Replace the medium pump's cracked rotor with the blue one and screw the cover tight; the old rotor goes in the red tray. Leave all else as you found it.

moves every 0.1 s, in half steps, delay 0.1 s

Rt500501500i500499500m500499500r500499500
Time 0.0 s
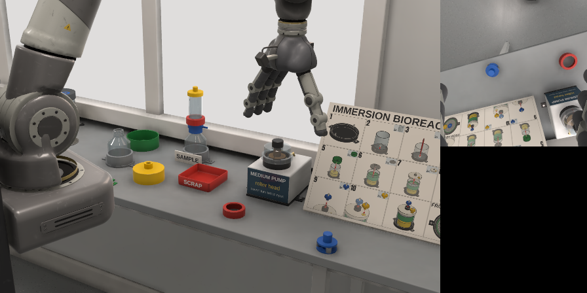C522 R536600547500600500434500575152t500408676i530590678m500590678r470590678e454493506

R501504512500510500500t500509500i500491500m500491500r500491500
R501512529500528500500t500512500i500488500m500488500r500488500
R501516542500552500500t500511499i500489499m500489499r500489499
R503518545500576500500t500508499i500490499m500490499r500490499
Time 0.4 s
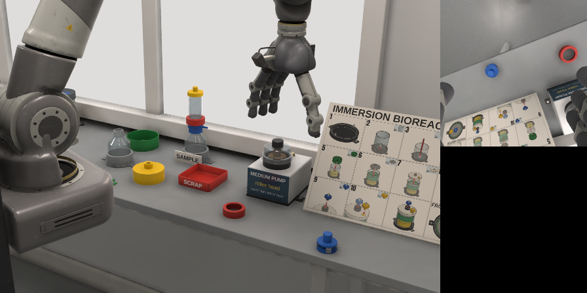C522 R536602551500600500446500584139t500417677i530580679m500580679r470580679e455494508

R502518546500590500500t500507500i500489500m500489500r500489500
R502518546500594500500t500507500i500488500m500488500r500488500
R502518546502594499500t500507500i500488500m500488500r500488500
R503518548502596499500t500507500i500488500m500488500r500488500
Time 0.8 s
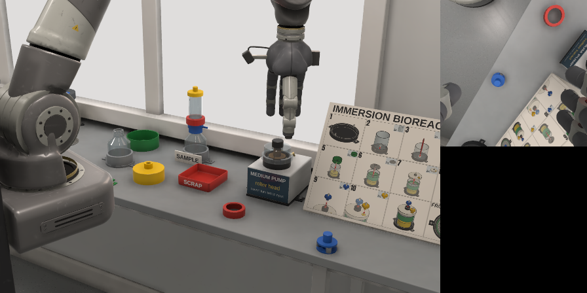C522 R537606561499600500511500599118t500425676i530567678m500567678r470567678e457498516

R501518549500598500500t500508499i500490500m500490500r500490500
R503520550500598500500t500508499i500495500m500495500r500495500e495526554
R501520549500598500500t500509499i500496500m500496500r500496500
R501520549502598499500t500510500i500498500m500498500r500498500
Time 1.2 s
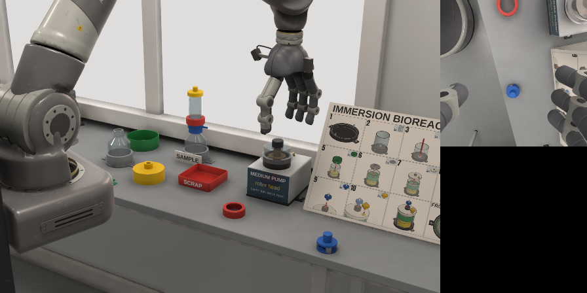C522 R537611573499600500582501557098t500435676i530556678m500556678r470556678e457505530

R503520550500600497500t500502500i500497500m500497500r500497500
R503520550500602500500t500502500i500499500m500499500r500499500
R501520552500604500500t500501500i500499500m500499500r500499500
R503520550502604499500t500511500i500495500m500495500r500495500
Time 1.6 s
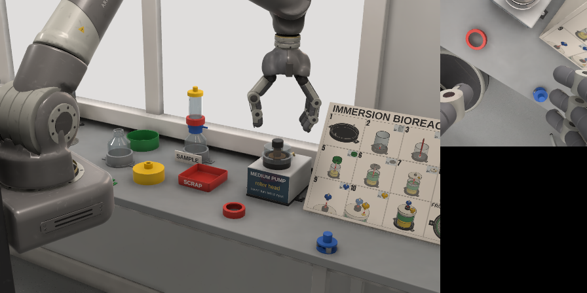C522 R538615583499600499600501492092t500439676i530554678m500554678r470554678e456510539

R503520550502602499500t500502500i500499500m500499500r500499500e487548557
R503520550502602499500t500502500i500501500m500501500r500501500
R502522553500604500500t500499500
R503520550500604500500
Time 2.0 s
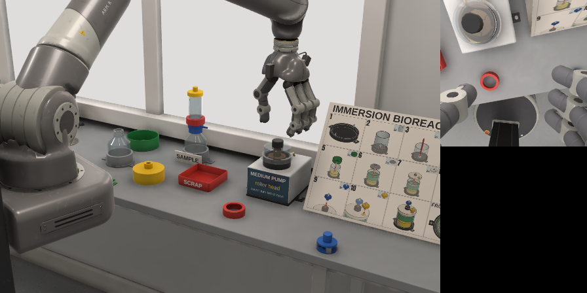C522 R538619595500600500564500423087t500443676i530553678m500553678r470553678e453521551

R504520549500602497500
R503520550500602497500
R503522550502600499500
R504522549500598500500
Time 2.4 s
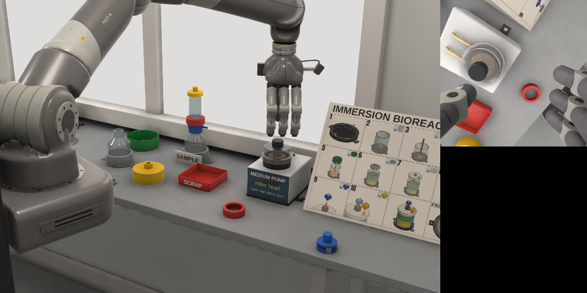C522 R539624607500600500481500402088t500443676i530554678m500554678r470554678e452537563

R503522548500598500500
R502526543502596499500
R500532537502576499500
R501538529502546499500
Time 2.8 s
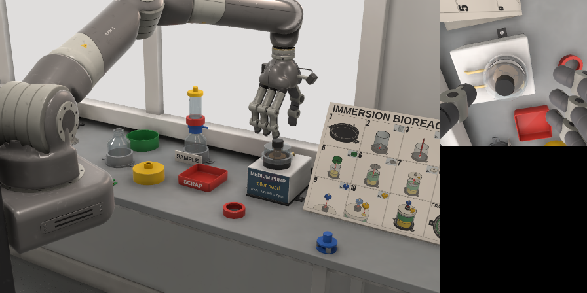C522 R539629616500600499426499433088t500443676i530554678m500554678r470554678e454548568

R502530516503522500500
hold
R500500500
R500500500500500500500
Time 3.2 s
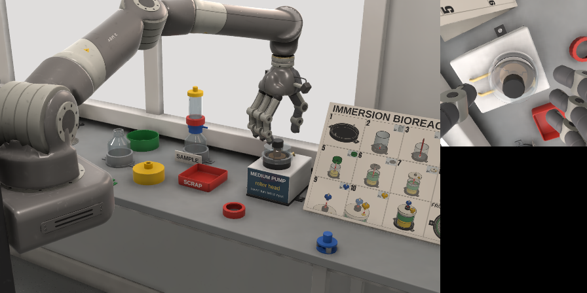C522 R540634619500600500417500445088t500443676i530554678m500554678r470554678e455554569

hold
hold
R500508500500510500500
R498522504500526500500
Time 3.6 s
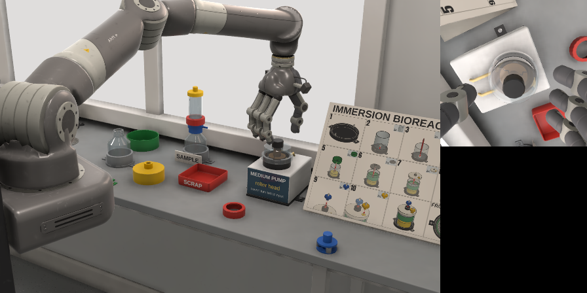C522 R540635619500600500415500448088t500443676i530554678m500554678r470554678e455555570

R498536504500528500500e491530512
R498542504500520500500
R498538501500512500500
R500530500
